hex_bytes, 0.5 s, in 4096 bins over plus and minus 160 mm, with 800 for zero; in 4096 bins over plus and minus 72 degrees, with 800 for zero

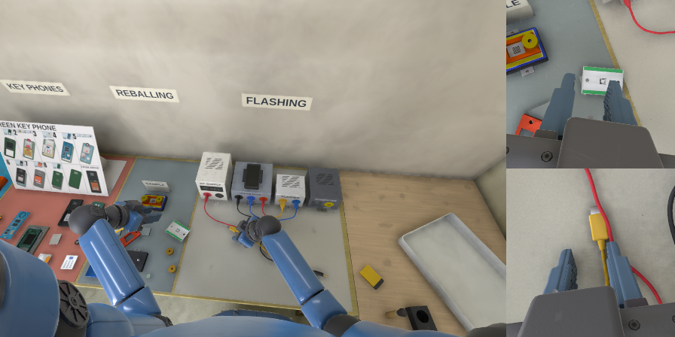R -52 874 330, -44 87 24, 47 -1 88, 34. L -336 737 349, 33 83 46, 82 0 -58, 33. Base. Camera 896, 0 81 59, 100 0 0

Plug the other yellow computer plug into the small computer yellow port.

82F8D4858800800800A3C800800800800800800A62800800800
